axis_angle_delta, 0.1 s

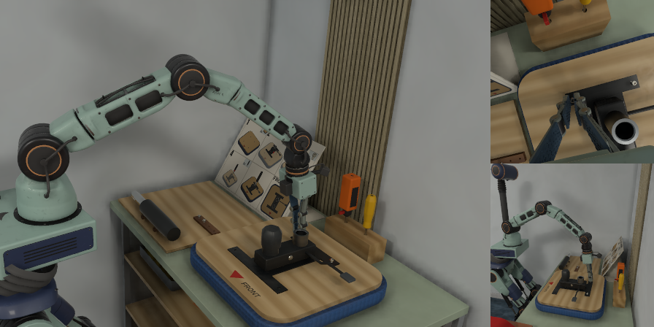R 666 -215 812, 16 -3 -99, -13 -99 1, 10. Base. Camera -390 -1142 1563, 62 69 -37, 76 -65 6

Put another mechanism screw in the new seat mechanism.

position: 0.0 0.0 -0.5; rotation: -0.34 -0.94 -0.05 0.1; gripper: 0.0
base: 0.0 0.0 0.0
